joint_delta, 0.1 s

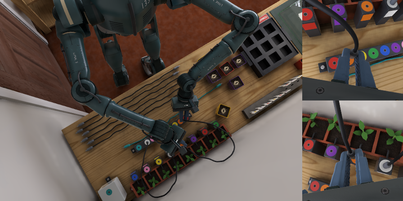R joints 91 8 -95 56 85 -47 12, 681 37 152, 50 40 -77, 62 -78 0, 11. L joints 99 33 -112 104 52 -54 76, 569 90 112, 63 -16 -76, -23 -97 1, 11. Torso joints 371. Base. Camera 563 -92 1040, -13 7 -99, 34 94 2

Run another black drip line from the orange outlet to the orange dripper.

R488489480487493523516489 L472492493488465506524489
